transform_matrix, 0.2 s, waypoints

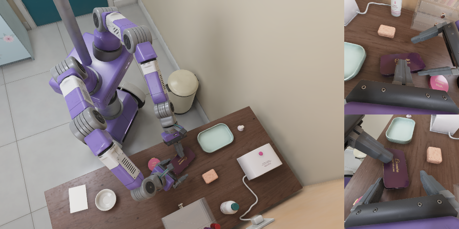R 600 -360 886, 40 63 -66, 91 -39 17, 94. L 595 -289 902, 58 -49 -66, -64 -76 0, 0. Camera 582 -575 1885, -8 42 -91, 94 34 7
right matrix: 0.147 0.906 0.396 0.600 0.671 -0.386 0.634 -0.360 0.727 0.173 -0.665 0.886; gripper: 0.094
left matrix: 0.504 -0.644 0.575 0.595 -0.422 -0.765 -0.487 -0.289 0.754 0.003 -0.657 0.902; gripper: 0.000

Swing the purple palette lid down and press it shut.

right matrix: 0.205 0.917 0.342 0.592 0.649 -0.389 0.654 -0.352 0.733 0.088 -0.675 0.881; gripper: 0.090
left matrix: 0.497 -0.645 0.580 0.595 -0.421 -0.764 -0.488 -0.289 0.759 -0.001 -0.652 0.898
